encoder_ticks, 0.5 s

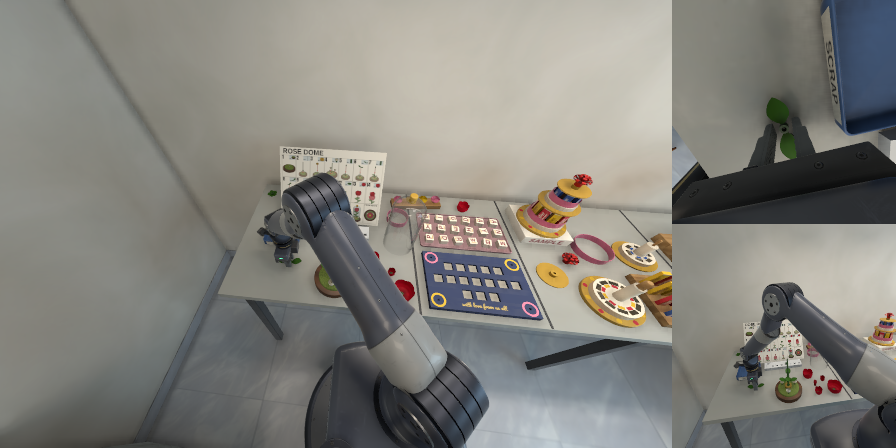R joints -44 66 67 0 47 -47, 454 381 13, 0 0 -100, 100 1 0, 25. Torso joints 538. Base. Head 6 50. Camera 18 163 779, 63 6 -77, 10 -100 0
1547,2799,2809,2049,2581,1515,25,538,0,0,2048,2113,2621

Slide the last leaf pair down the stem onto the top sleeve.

1547,2800,2807,2049,2585,1516,17,538,0,0,2048,2113,2621
